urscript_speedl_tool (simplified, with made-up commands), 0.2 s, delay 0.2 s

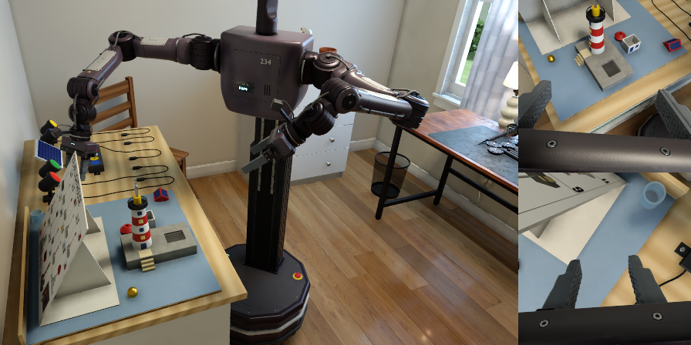R -572 716 1181, -15 94 -31, -90 0 44, 49. L 6 514 971, -77 64 10, 17 4 98, 110. Base. Camera 879, 3 50 87, 100 -5 0

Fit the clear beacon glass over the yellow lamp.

right: speedl(in_tool([0.135, 0.114, 0.141, -0.23, 0.03, 0.57]), a=5)
right: rq_move(142)
left: speedl(in_tool([0.000, 0.000, 0.000, 0.00, 0.00, 0.00]), a=5)
left: rq_move(0)
set_base([0.000, 0.000, 0.00])
